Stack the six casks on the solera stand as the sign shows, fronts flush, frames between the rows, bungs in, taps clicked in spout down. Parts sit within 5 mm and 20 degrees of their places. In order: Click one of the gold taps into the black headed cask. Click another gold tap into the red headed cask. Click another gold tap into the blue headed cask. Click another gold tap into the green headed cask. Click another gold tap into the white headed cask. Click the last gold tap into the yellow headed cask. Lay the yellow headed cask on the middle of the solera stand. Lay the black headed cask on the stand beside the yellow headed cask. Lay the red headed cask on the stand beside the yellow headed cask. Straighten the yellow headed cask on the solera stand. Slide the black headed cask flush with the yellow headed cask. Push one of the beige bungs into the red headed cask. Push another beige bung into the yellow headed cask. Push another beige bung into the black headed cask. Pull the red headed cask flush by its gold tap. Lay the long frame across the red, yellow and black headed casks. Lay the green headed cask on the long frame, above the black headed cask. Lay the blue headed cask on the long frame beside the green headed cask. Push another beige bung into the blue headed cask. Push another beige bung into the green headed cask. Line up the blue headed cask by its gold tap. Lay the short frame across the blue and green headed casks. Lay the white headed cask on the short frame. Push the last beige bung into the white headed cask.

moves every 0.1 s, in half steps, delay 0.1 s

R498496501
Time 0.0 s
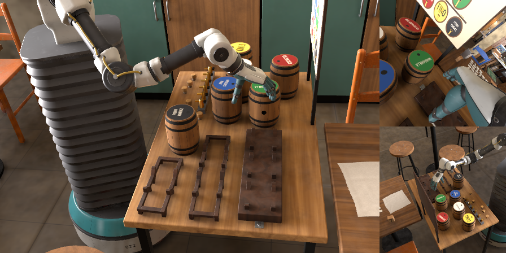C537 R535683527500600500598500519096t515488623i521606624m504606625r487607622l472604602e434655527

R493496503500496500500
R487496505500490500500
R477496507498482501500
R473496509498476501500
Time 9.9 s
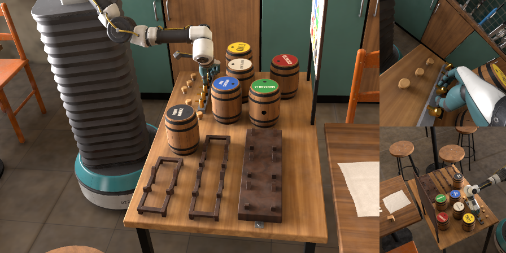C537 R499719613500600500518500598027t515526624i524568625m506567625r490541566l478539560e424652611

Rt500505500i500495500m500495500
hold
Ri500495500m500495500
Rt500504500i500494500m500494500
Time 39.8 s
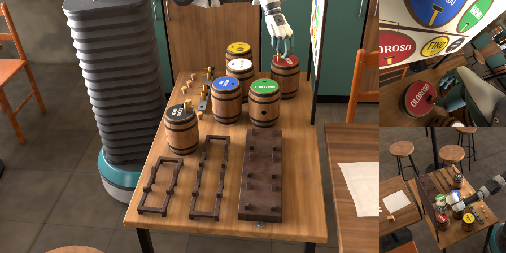C537 R569677589498600502535503406028t515526625i524568625m506568625r490540566l479539560e482630633

R440482506496510500500r500500501
R415498505497514499500l500500501
R401502502499514498500
R388506501498516496500
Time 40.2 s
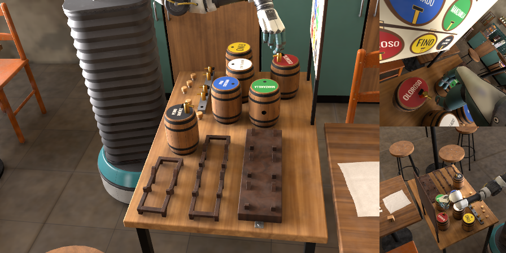C537 R558674589499600500528500404026t515526625i524567625m506568625r490540566l479539560e471644630

R382510504497516497500
R383516506497516497500
R383518506498516496500
R383524506498518496500
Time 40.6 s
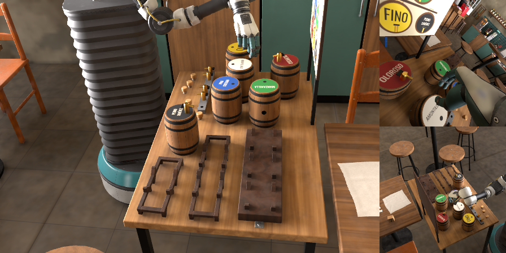C537 R538676589501600498520498402027t515526625i524568625m506568625r490540566l479539560e458655627

R385530505498518496500
R391544504499518498500
R399556503499520498500
R407568500503522501500
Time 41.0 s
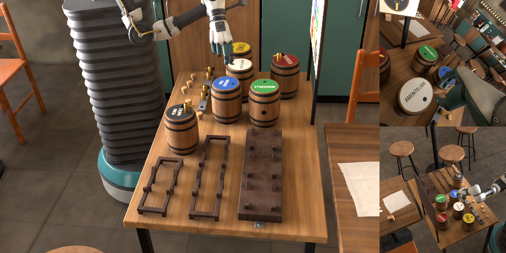C537 R517682590504600497508497400027t515526625i524568625m506568625r490540566l479539560e437664622

R412574498503524503500
R423570497504524505500
R435562499505524507500
R459556500504516505500
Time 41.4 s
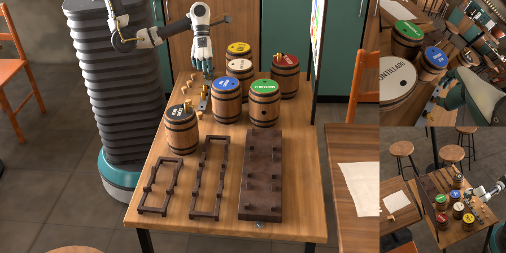C537 R500696589503600498493498400027t515526625i524568625m506568625r490540566l479539560e421667619

R480550500502508504500
R494532502
hold
R501498502
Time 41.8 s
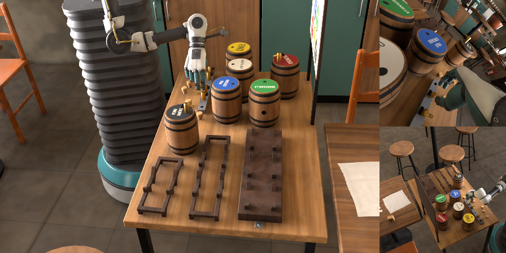C537 R494706589500600500485500401027t515526625i524568625m506568625r490540566l479539560e417667620

hold
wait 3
R503498501
R504498500
hold
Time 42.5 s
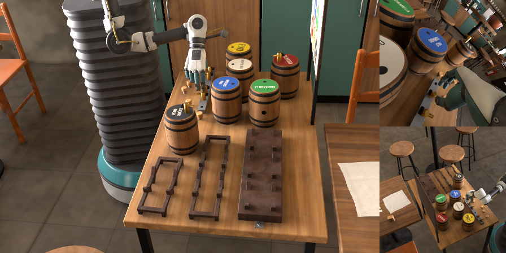C537 R494706588500600500485500401027t515526625i524568625m506568625r490540566l479539560e418667620

hold
hold
R500514506500504500500
R501532508500508500500
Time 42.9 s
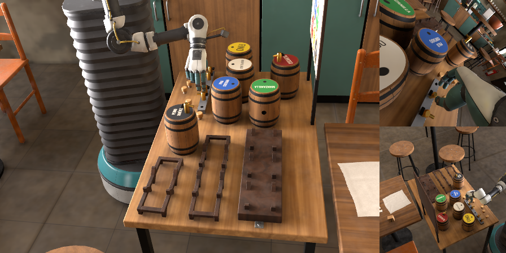C537 R494707588500600500485500401027t515526625i524568625m506568625r490540566l479539560e418667620

R501552508500508500500
R500556504
R499546503
R499528503
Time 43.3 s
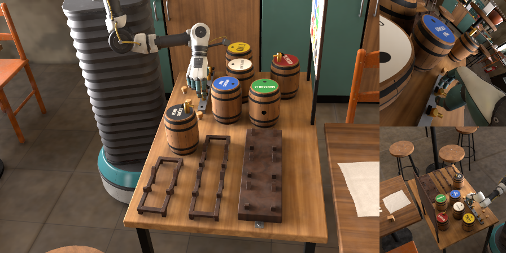C537 R494717589500600500481500402027t515526625i524568625m506568625r490540566l479539560e419668624

R499510503500500500500
hold
hold
Rt500507499i500495500m500495500
hold
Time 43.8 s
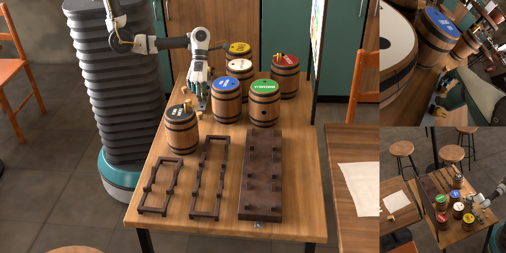C537 R494719589500600500481500402025t515527625i524567625m506567625r490540566l479539560e419669625

Ri500495500m500495500
Rt500504500i500494500m500495500
Ri500495500m500495500
Rt500503500i500494500m500495500
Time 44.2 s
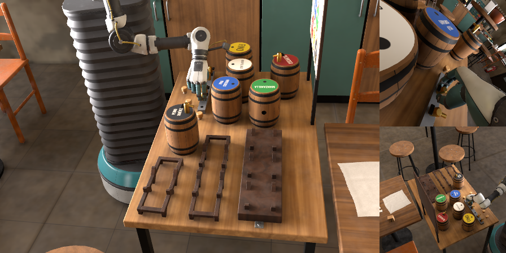C537 R494719589500600500481500402013t515533624i524561626m506561625r490540566l479539560e419669624

Rt499500500i500498500m500499500
Rt500507498i499497499m500498499r500500499l500500499
Rt501514495i498494497m500495497r500500497l500500497
Rt502518494i498492497m499493496l501500497
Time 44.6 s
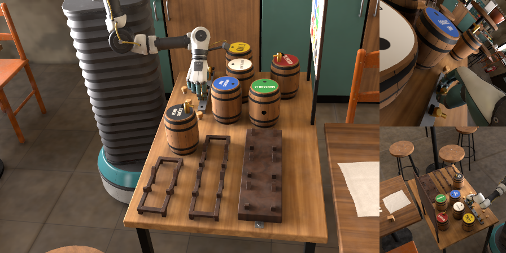C537 R494719589500600500481500402011t515533624i524559626m506559626r490540566l479539559e419669624

Rr500500497
Ri499491497m500492497r500500497l501501498
Rm500492497r500500497l500500498
Rr500500497l500500498
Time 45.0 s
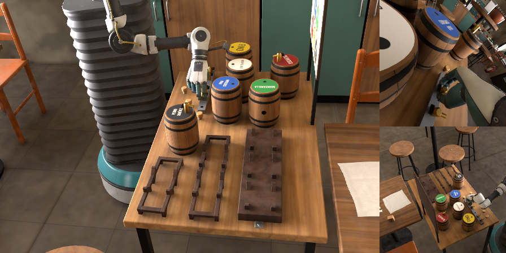C537 R494719589500600500481500402009t515535624i524558625m506559625r490540562l479540555e419669624

Rr500500497l500500498
R500492500
R500470500r500501497l500501498
R501446502500498500500
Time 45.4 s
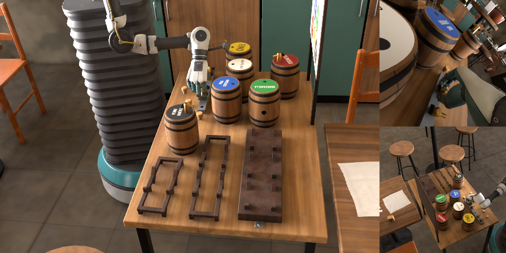C537 R494718589500600500481500402008t515535624i524558625m506558625r491540559l479540554e419669624

R503438503503492501500
R506446504503484503500r499501499l500501498
R510458502505474507500
R515466505508466508500
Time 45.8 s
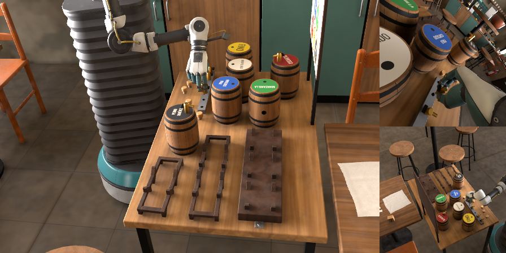C537 R495708589499600501488501401008t515535624i524558625m506558625r490541557l478541551e418668621

R517466504508460508500r500502499
R519460503508460508500
R519458503508458508500
R520458502508458508500
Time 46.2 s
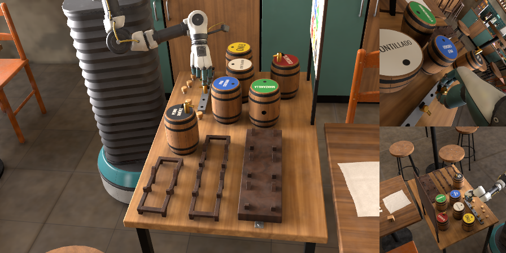C537 R498702590492600505513506401008t515535624i524558625m506558625r490543556l478542551e418666617

R520462502508458508500
R520462502508458508500
R522464500508460508500
R523466497508460508500
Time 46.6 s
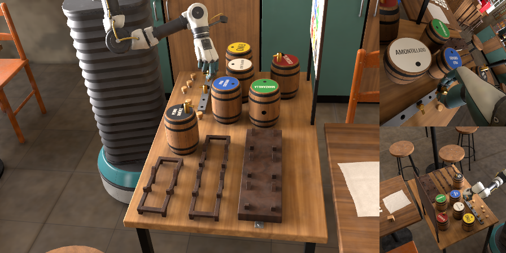C537 R502695590485599507540512409008t515535624i524558625m506558625r490543556l478542551e420663610

R524470494505460507500
R525470492505458507500
R525472492507458506500
R525470492507458506500
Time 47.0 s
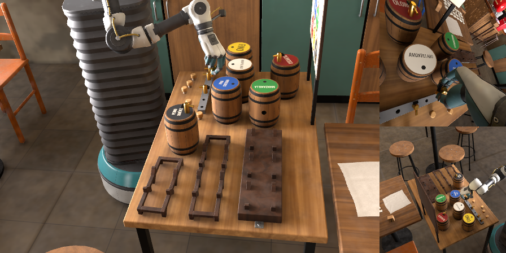C537 R507689588478597506565519427008t515535624i524558625m506558625r490543556l478542551e423657600

R524474490507458506500
R526474489507458506500
R525474487507458506500t503516495i497491497
R525474487507458506500
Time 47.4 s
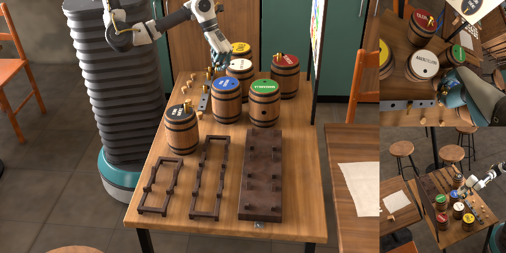C537 R511684586472596503582525448008t515535624i524558625m506558625r490543556l478542551e426650592

R523476488506458504500
R523478488508458503500
R522478486507460501500
R522478484507460501500
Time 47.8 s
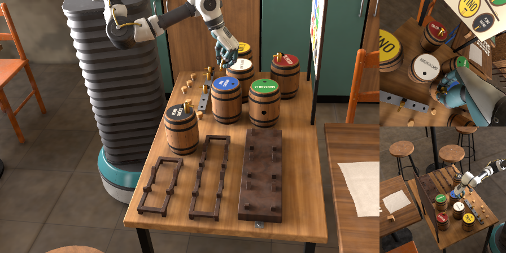C537 R515681583469595500591529471009t516535624i523558626m506558625r490543556l478542551e428645588

R522478484509458501500
R520480485509458501500
R517480484508458499500
R515484483507458497500
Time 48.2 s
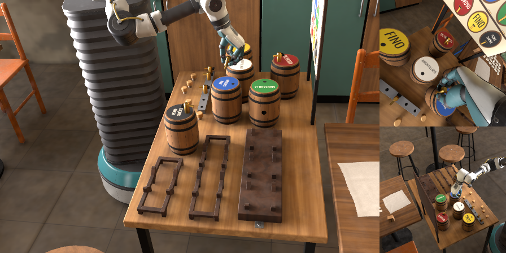C537 R519678580469595496595531499009t516535624i523558626m506558625r490543556l478542551e432639583

R513484479507458497500
R511486480509458496500
R509486479509458496500
R507486480508458494500
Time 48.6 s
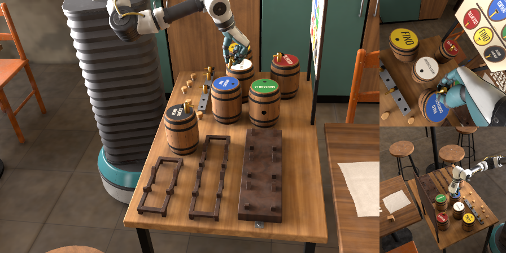C537 R522675576472596493592528527009t516535624i523558626m506558625r490543556l478542551e435635581

R504486479508460494500
R504486479508460492500
R502488480510460492500
R500490480510458492500
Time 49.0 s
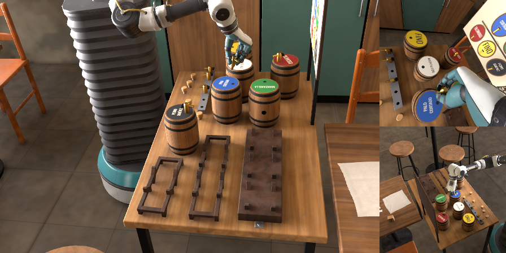C537 R524674571478597492582523553009t516535624i523558626m506558625r490543556l478542551e439631580

R498490479510458492500t501516494m500493497
R496490480509460490500
R494492481508460488500
R492494480510460487500
